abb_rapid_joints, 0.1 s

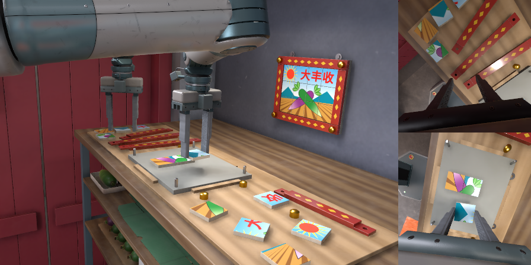R joints 98 13 -103 91 -83 79 -23, 602 14 75, 0 0 -100, 98 18 0, 57. L joints 114 60 -122 124 93 -74 124, 490 332 77, 0 -1 -100, 90 -44 0, 68. Torso joints 634. Base. Camera 190 -777 350, 46 86 -24, 89 -46 4
T_ROB_R: MoveAbsJ [97.7,12.6,-102.9,91.4,-82.9,78.8,-23.3], vmax, fine, tool0;
T_ROB_R: g_MoveTo 56.9;
T_ROB_L: MoveAbsJ [113.8,60.1,-122.4,123.8,93.5,-73.7,123.6], vmax, fine, tool0;
T_ROB_L: g_MoveTo 67.9;
Set_torso [633.8];
Set_base [0.0,0.0,0.0];

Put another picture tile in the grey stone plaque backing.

T_ROB_R: MoveAbsJ [96.7,2.5,-102.0,82.8,-81.9,78.9,-18.2], vmax, fine, tool0;
T_ROB_R: g_MoveTo 47.0;
T_ROB_L: MoveAbsJ [115.7,70.3,-123.8,122.9,91.7,-77.5,131.7], vmax, fine, tool0;
Set_base [0.2,0.0,0.0];
